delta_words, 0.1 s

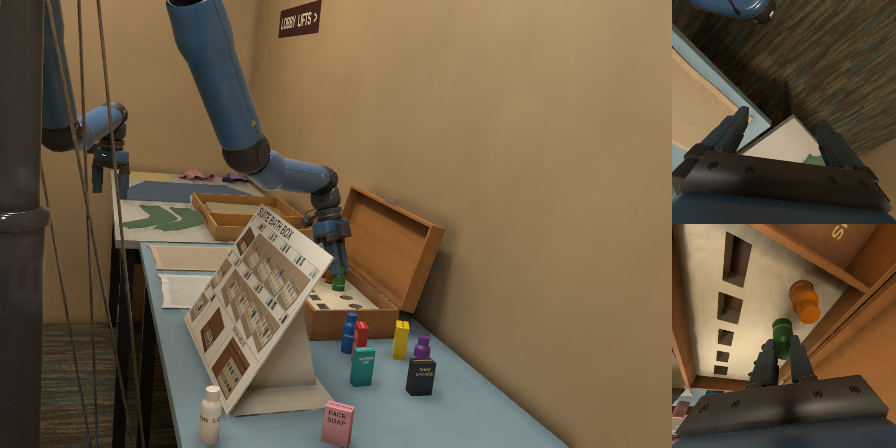R 57 433 1553, 29 93 -20, 58 -1 81, 20. L -616 362 1850, 0 100 0, -86 0 51, 94. Base. Camera 1344, 2 20 98, 99 -11 0

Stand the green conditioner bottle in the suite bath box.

R down 5 tipaway 0 close 2 L right 0
